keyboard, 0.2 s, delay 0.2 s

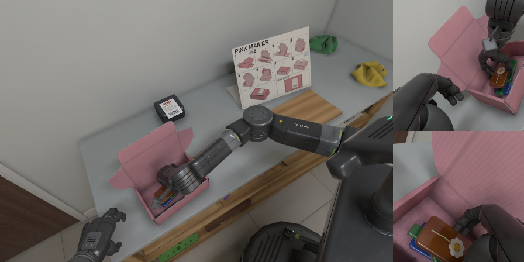R -161 754 331, 0 100 0, -71 0 70, 48, tips 15 14 124, 24 77 125, 6 77 125, -10 43 56, -22 42 51. L -265 620 146, -1 97 26, 4 26 -97, 50, tips 15 -15 124, 23 -79 125, 7 -79 125, -10 -40 66, -21 -39 59. Base. Camera 1561, -6 78 62, 100 8 0

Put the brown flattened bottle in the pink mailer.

R> f4 x15 thumb -1 -14 5 index 0 8 1 middle 1 7 3 L> x1
